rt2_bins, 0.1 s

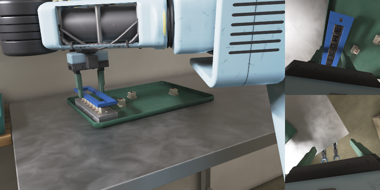R 406 -148 268, 0 0 -100, 0 -100 0, 110. L 430 527 68, 1 0 -100, 43 -90 0, 55. Base. Camera -366 416 263, 96 -5 -26, -7 -100 -5

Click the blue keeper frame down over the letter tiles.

0 128 128 128 128 128 128 0 128 128 128 128 128 128 150 128 128 128
